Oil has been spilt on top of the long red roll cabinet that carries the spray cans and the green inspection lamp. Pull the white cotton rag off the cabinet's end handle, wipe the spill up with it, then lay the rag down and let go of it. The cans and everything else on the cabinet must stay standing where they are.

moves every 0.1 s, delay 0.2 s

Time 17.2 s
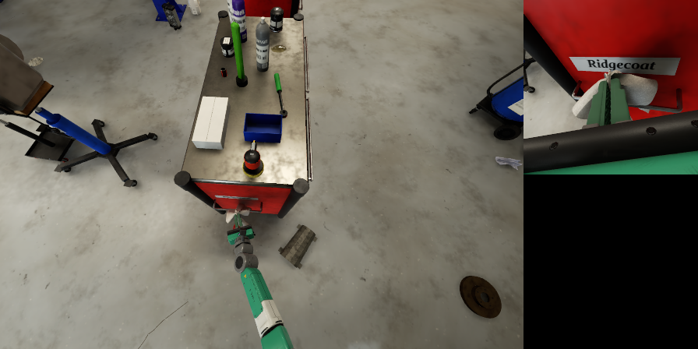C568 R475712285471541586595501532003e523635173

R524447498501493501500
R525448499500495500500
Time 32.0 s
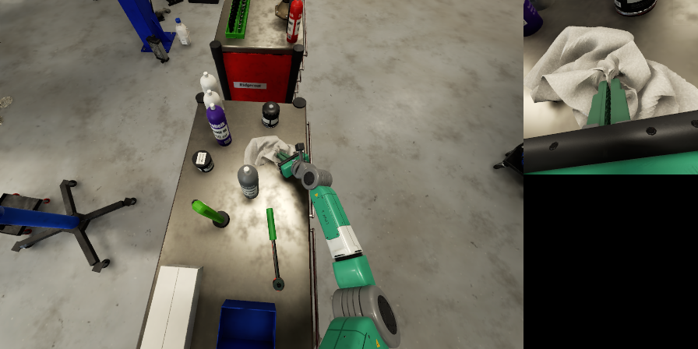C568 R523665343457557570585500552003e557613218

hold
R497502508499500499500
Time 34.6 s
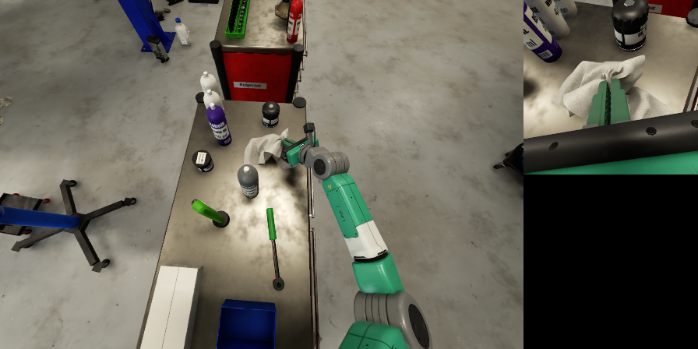C568 R525637343458558569585500552003e565604217

R512453484e505498490
R514458477e506499485
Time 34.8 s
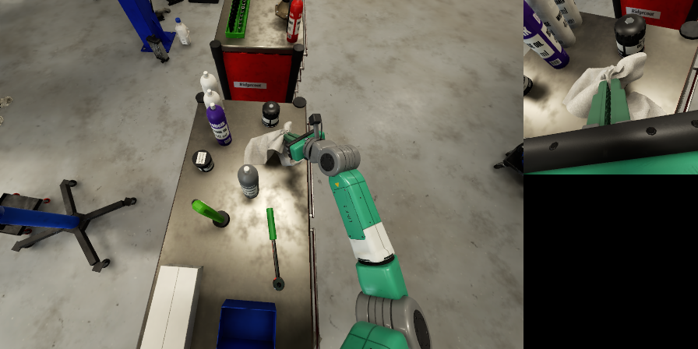C568 R527624341458558570586500552003e567603216

R516462471e510495479
R519466466e507499476
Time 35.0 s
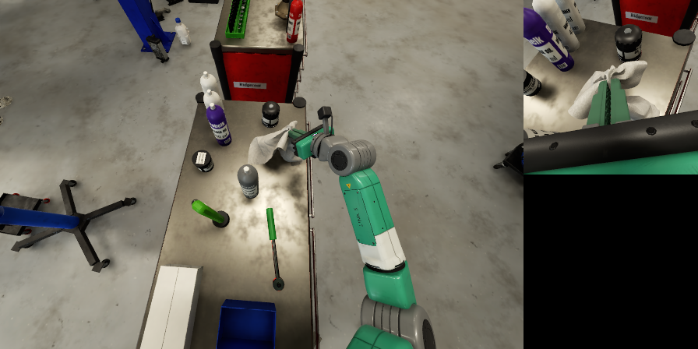C568 R529615336458558570586500552003e568603212

R519469464e502506476
R519473464e502504476
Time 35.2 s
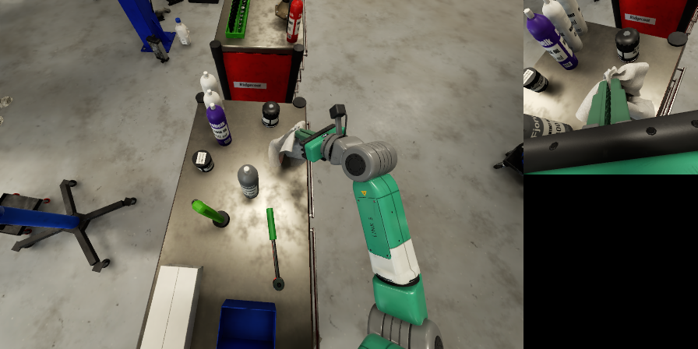C568 R532609331458558570586500552003e569603210

R518476467e506498476
R514482474e506495481
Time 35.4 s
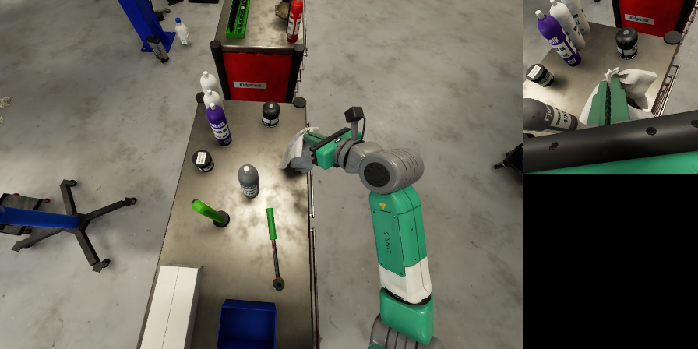C568 R536602323458558570586500552003e569604205

R509488482e504496487
R505494492e502498494
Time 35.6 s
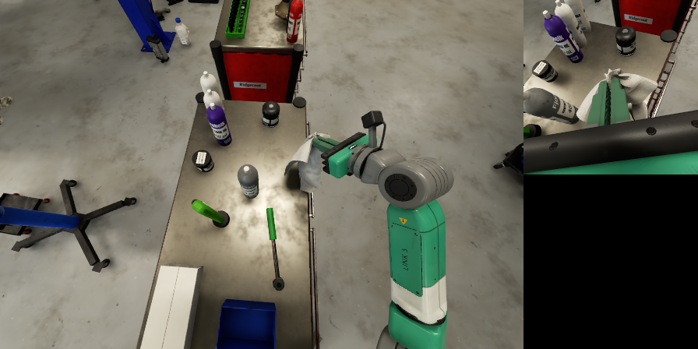C568 R540597316458558570586500552003e570603199

R501498498
hold
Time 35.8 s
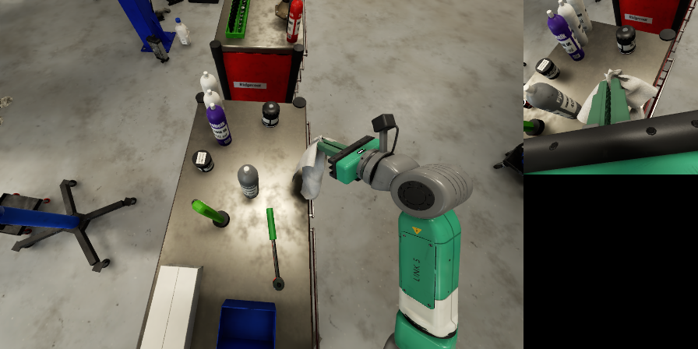C568 R542595313458558570586500552003e571603196

R500500500
hold
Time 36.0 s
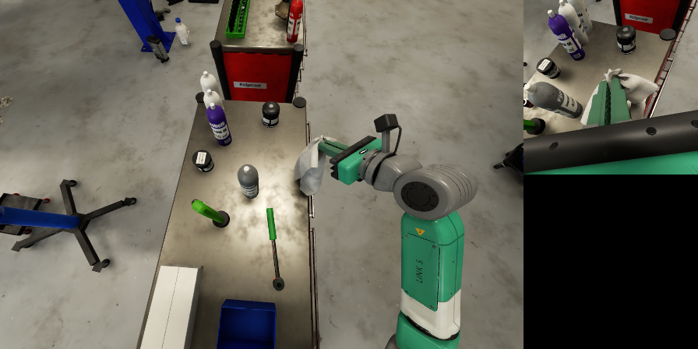C568 R542595313458558569585500552003e571602196

hold
hold
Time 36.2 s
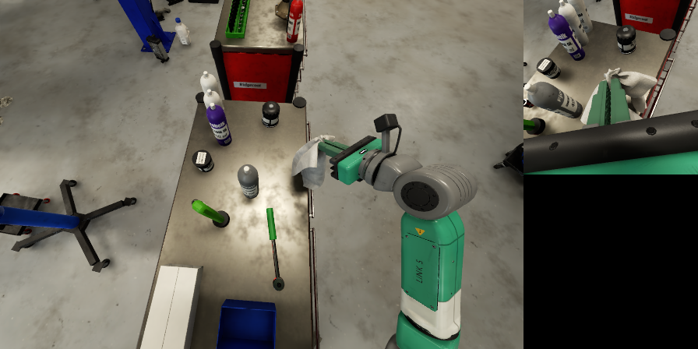C568 R542595313458558569585500552003e571602196

hold
hold
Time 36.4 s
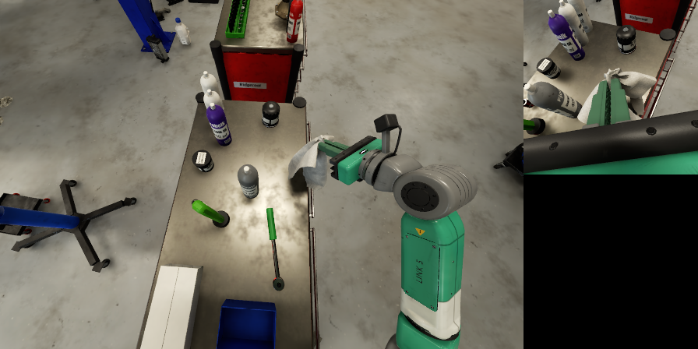C568 R542595313458558569585500552003e571602196

R490503502
R479509504
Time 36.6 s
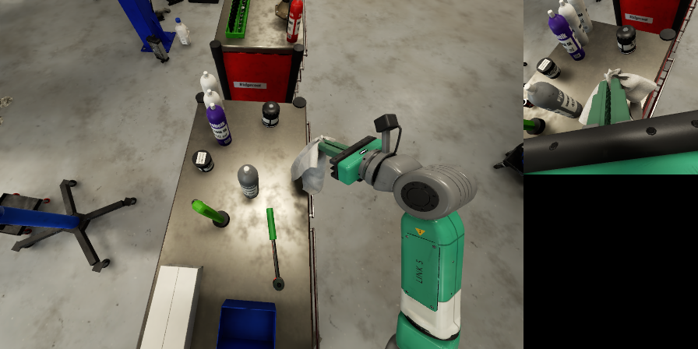C568 R542595313458558569585500552003e571602196

R472519506501500500500e488515504
R471529506e482522502
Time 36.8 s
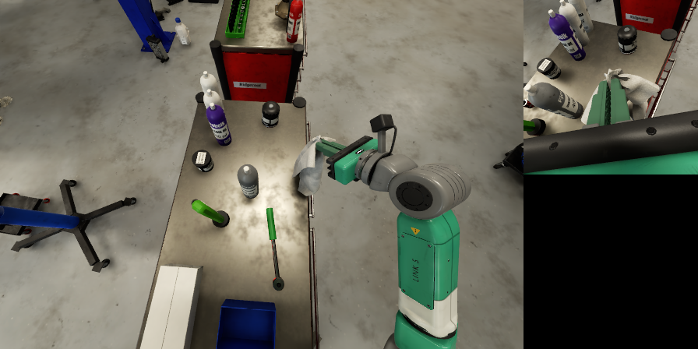C568 R539596313458558570585500552003e571603196

R478541505e479525496
R489548502e478525490
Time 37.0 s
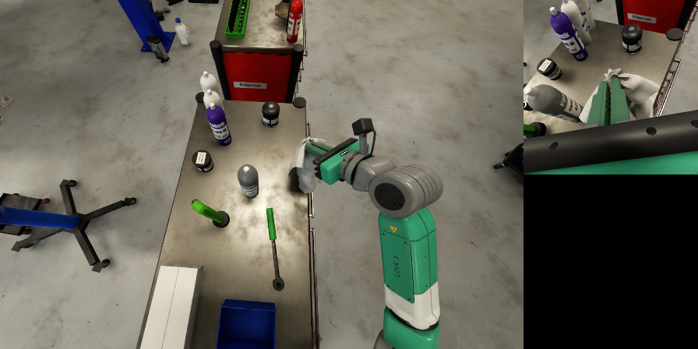C568 R531603315458557570585500552003e567608197

R496551500e478524487
R499551500e478522487
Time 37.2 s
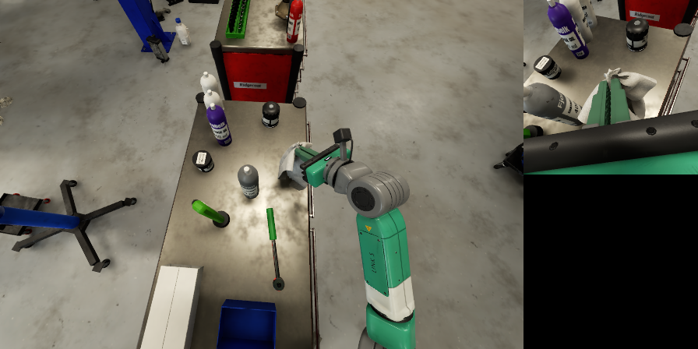C568 R529613316457557570585500552003e562614195

R500551500e479519489
R500551500e480516490
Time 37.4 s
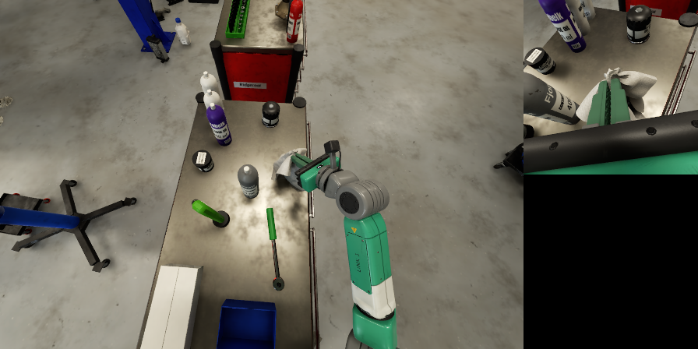C568 R528622316457557570585500552003e560616194

R500549500e482514492
R501546499e484512493
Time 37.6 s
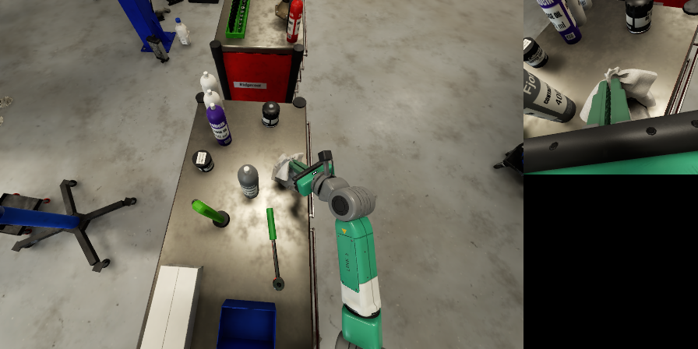C568 R528635316457557570585500552003e553622191

R501538499
R500530500
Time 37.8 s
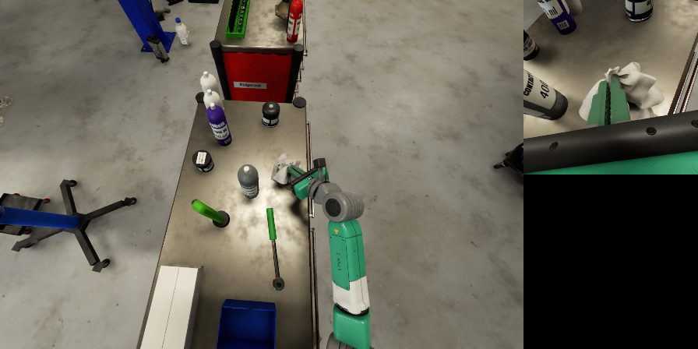C568 R528645316457557570585500552003e549625189

R500525500
R500522500
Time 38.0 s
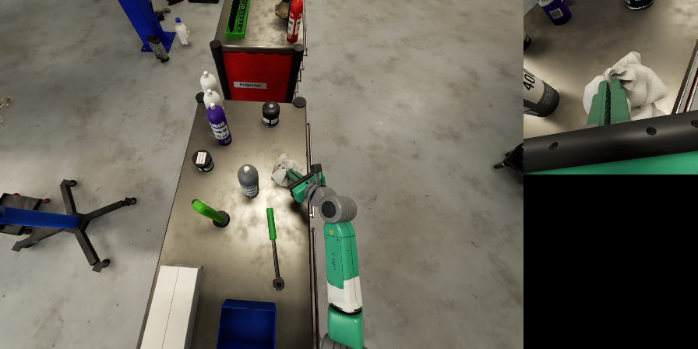C568 R528652316457557570585500552003e547626189

R500520500
R500517500e493504500
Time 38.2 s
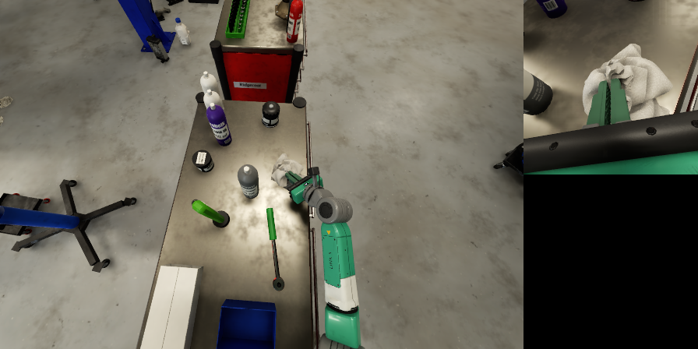C568 R528657316458557570585500552003e546627188

R501511499
hold
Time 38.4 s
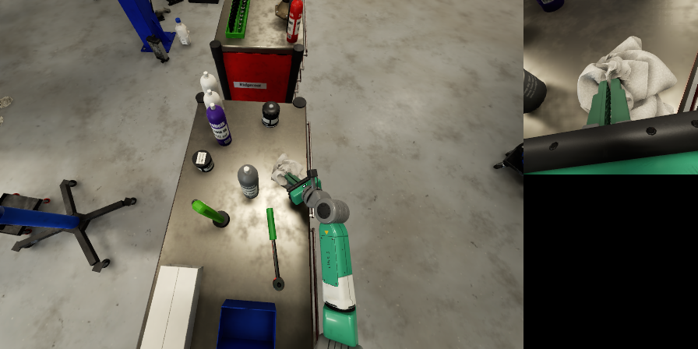C568 R528660316458557570585500552003e546627188

hold
hold
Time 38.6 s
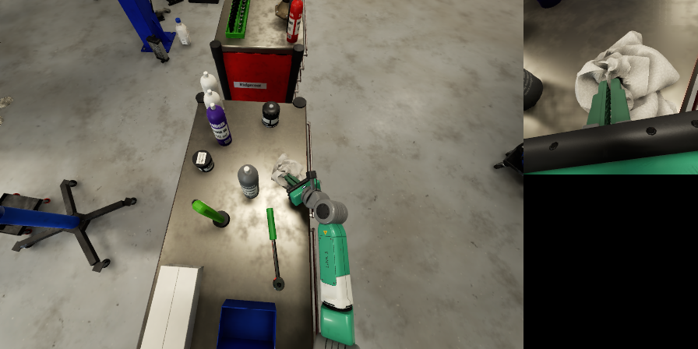C568 R529662316458557570585499552003e544628188

R499500501500500501540
R500498500500500501540
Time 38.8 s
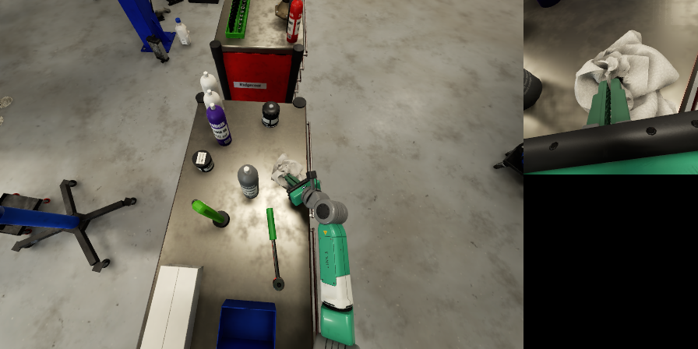C568 R529662316458558570585499552003e544628188

R503492494500500500533
R507484488500500500518
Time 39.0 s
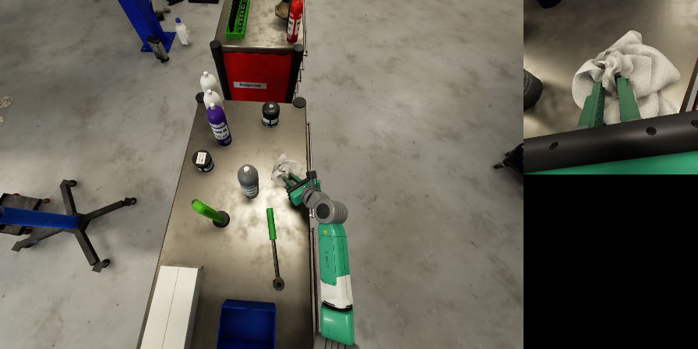C568 R528662316457557570585500552040e544628188

R510478485
R511475484500500500505
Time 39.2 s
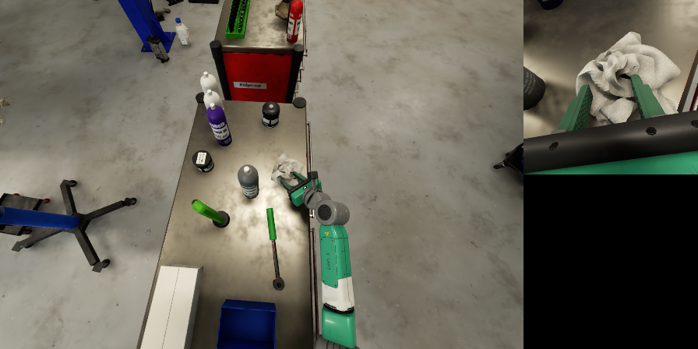C568 R530658313457557570585500552058e545627186

R510470483e508494486
R509466484500499500505e508493488
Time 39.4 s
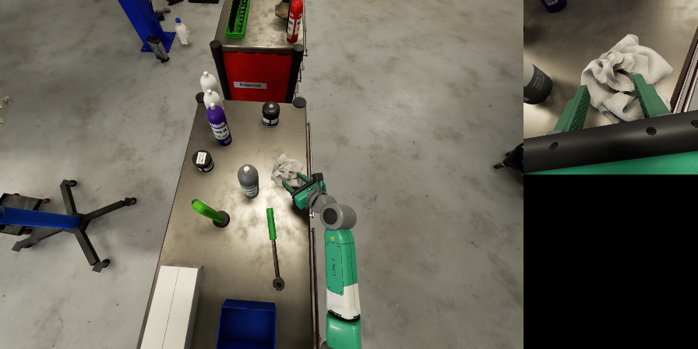C568 R532655311457557570586500552063e546626184

R509461486e511491491
R510459486
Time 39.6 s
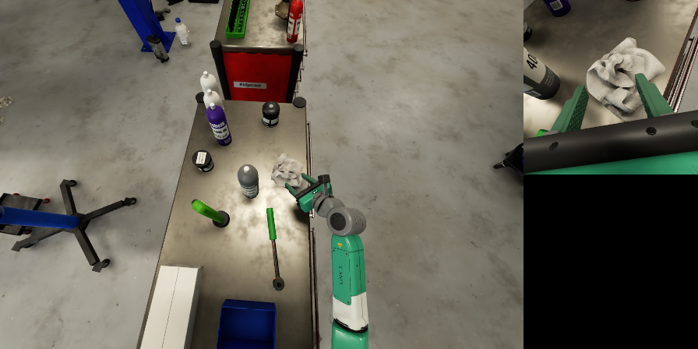C568 R534648307458557570586500552068e548625181

R507467489
R504478493
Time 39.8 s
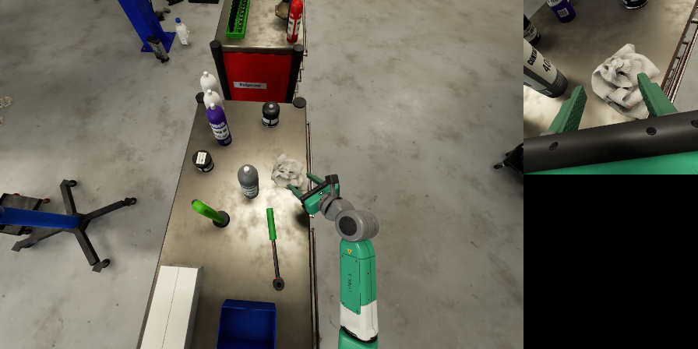C568 R536639304457557570585500552068e550623179

R501488497
R501496499500500500503
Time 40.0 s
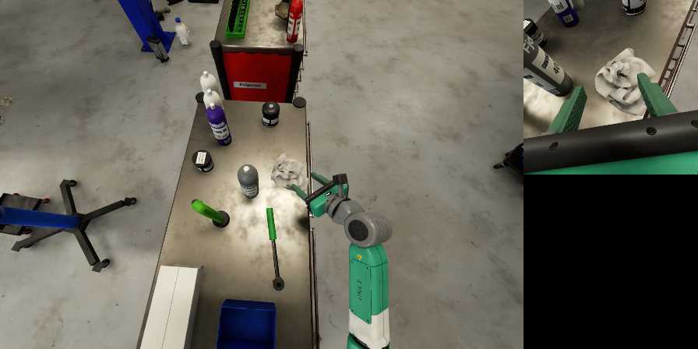C568 R537632301457557570585500552068e554620177

hold
hold
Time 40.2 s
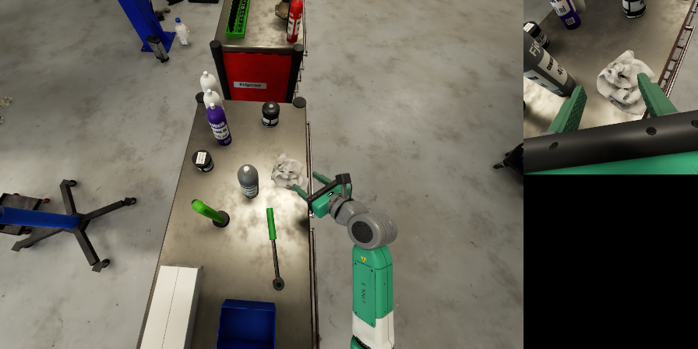C568 R537631301457557570585500552071e554620177

hold
hold
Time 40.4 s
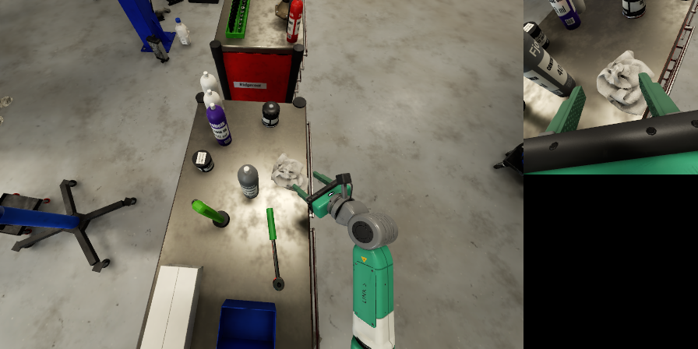C568 R537631301457557570585500552071e554620177

hold
hold
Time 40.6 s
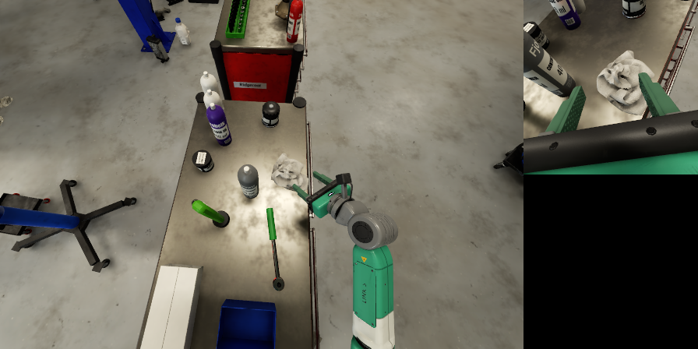C568 R537631301457557570585500552071e554620177

hold
hold
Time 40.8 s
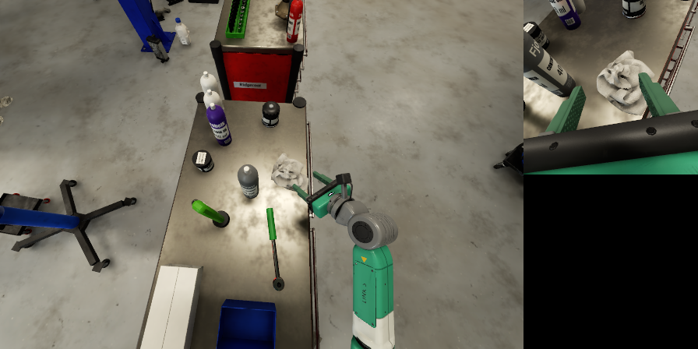C568 R537631301457557570585500552071e554620177

hold
hold
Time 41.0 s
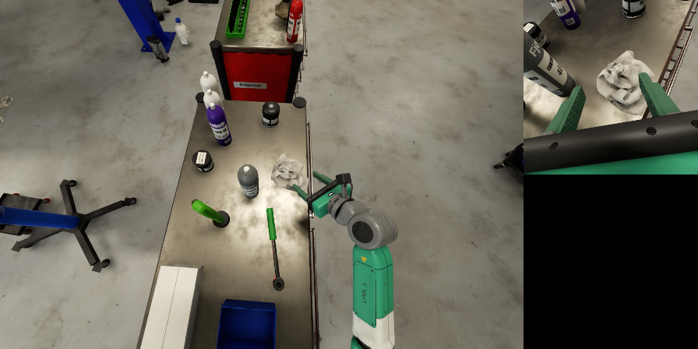C568 R537631301457557570585500552071e554620177

hold
hold
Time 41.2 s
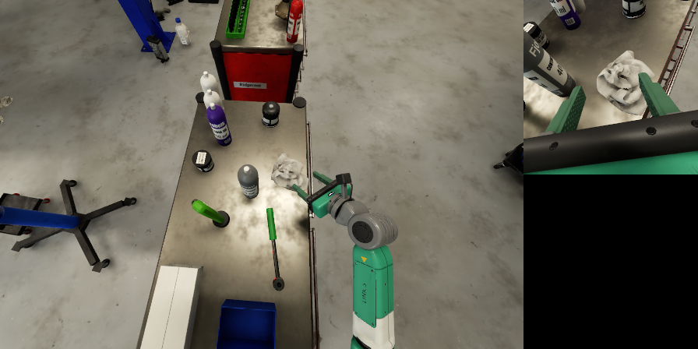C568 R537631301457557570585500552071e554620177

hold
hold
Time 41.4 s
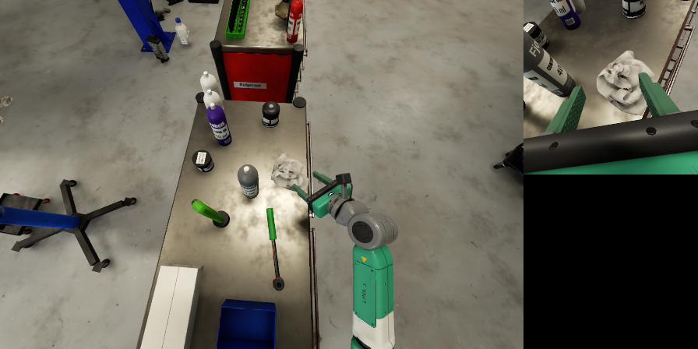C568 R537631301457557570585500552071e554620177

hold
hold
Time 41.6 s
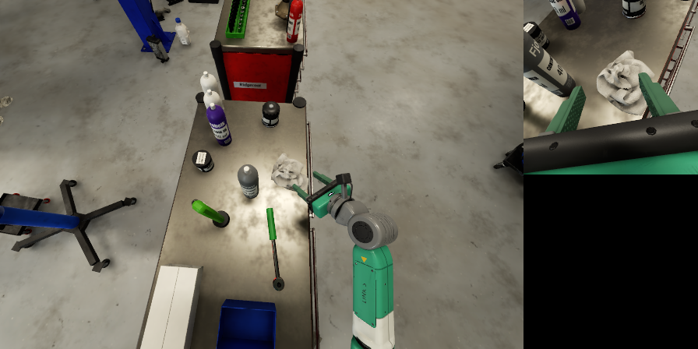C568 R537631301457557570585500552071e554620177

hold
hold
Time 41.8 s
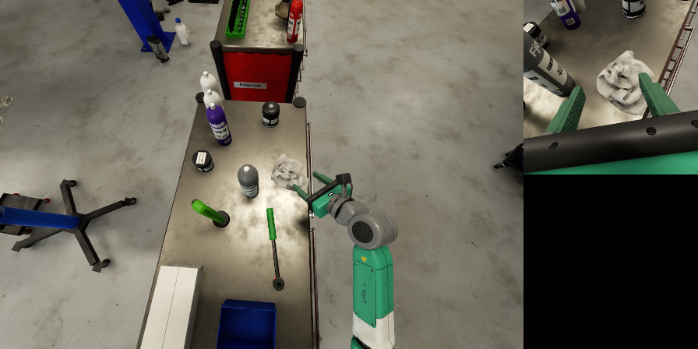C568 R537631301457557570585500552071e554620177

done
